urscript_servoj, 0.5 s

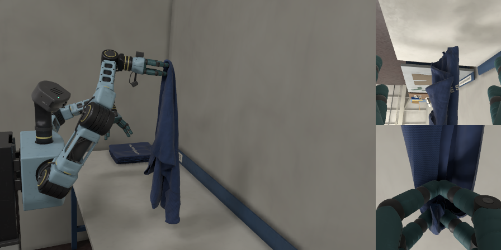R joints 151 14 -90 70 -118 90 150, 510 -97 1589, 96 -26 -9, 26 97 0, 0, tips 19 -4 131, 19 5 132, -19 7 132, -19 -9 132. L joints 121 82 -98 99 -46 89 35, 434 300 1180, 12 -66 -75, 98 18 0, 112, tips 19 66 131, 19 -66 131, -19 -67 131, -19 66 131. Torso joints 712. Base. Camera -16 -1368 1750, 44 85 -27, 90 -44 9
servoj([2.6339, 0.2513, -1.5631, 1.2243, -2.0630, 1.5708, 2.6246]) # right
rq_move(255) # right
set_thumb([0.019, -0.004, 0.131]) # right
set_index([0.019, 0.005, 0.132]) # right
set_middle([-0.019, 0.007, 0.132]) # right
set_ring([-0.019, -0.009, 0.132]) # right
servoj([2.1075, 1.4317, -1.7098, 1.7265, -0.8073, 1.5462, 0.6162]) # left
rq_move(0) # left
set_thumb([0.019, 0.066, 0.131]) # left
set_index([0.019, -0.066, 0.131]) # left
set_middle([-0.019, -0.067, 0.131]) # left
set_ring([-0.019, 0.066, 0.131]) # left
set_torso([0.712])
set_base([0.000, 0.000, 0.0000])

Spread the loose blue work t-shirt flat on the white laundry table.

servoj([2.6394, 0.0659, -1.6686, 1.0504, -2.1328, 1.7324, 2.6936]) # right
set_thumb([0.019, 0.023, 0.114]) # right
set_index([0.019, -0.033, 0.101]) # right
set_middle([-0.019, -0.031, 0.102]) # right
set_ring([-0.019, 0.032, 0.102]) # right
set_middle([-0.019, -0.066, 0.132]) # left
set_base([0.000, 0.000, 0.0002])
